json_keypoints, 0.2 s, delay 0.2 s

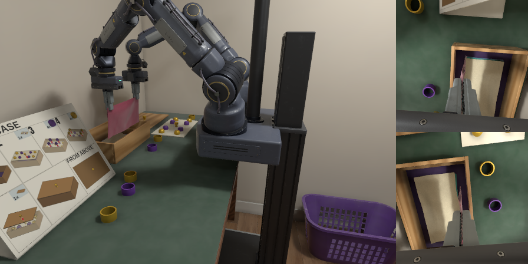R 525 -98 231, 0 0 -100, -100 0 0, 2. L 526 124 229, 0 0 -100, 100 0 0, 2. Base. Camera -62 1004 464, 23 -92 -32, -97 -25 2
{"right": {"points": [525.0, -98.8, 350.7, 536.3, -98.5, 230.8, 514.4, -98.4, 230.7]}, "left": {"points": [526.4, 123.2, 349.0, 537.3, 123.5, 229.0, 515.4, 123.5, 229.0]}, "base": [0.0, 0.0, 0.000]}

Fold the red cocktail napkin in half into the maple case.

{"right": {"points": [525.3, -99.0, 350.6, 535.6, -98.7, 230.6, 515.6, -98.7, 230.5]}, "left": {"points": [526.6, 123.4, 348.8, 536.5, 123.4, 228.8, 516.5, 123.4, 228.8]}, "base": [10.9, -18.5, 0.000]}
